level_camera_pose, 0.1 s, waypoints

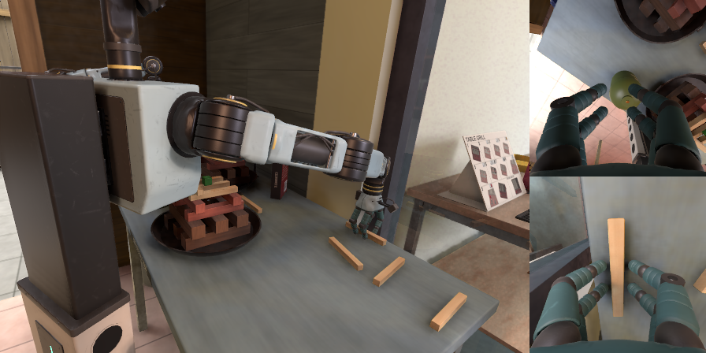R 349 457 843, 0 100 -1, -83 0 -56, 28, tips 19 -22 131, 19 22 131, -19 22 131, -19 -22 131. L -397 202 1099, 0 100 0, 96 0 -29, 27, tips 18 21 131, 19 -22 131, -19 -22 131, -19 22 131. Base. Camera 1321, 2 32 95, 100 -5 0
R587614461500600499417500444028t500500500i500500500m500500500r500500500 L401551525500600500596500471027t500500500i500500500m500500500r500500500 B500500500

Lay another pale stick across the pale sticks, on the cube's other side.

R587614461500600499417500444026t500502500i500498500m500498500r500502500 L401551525500600500596500472028
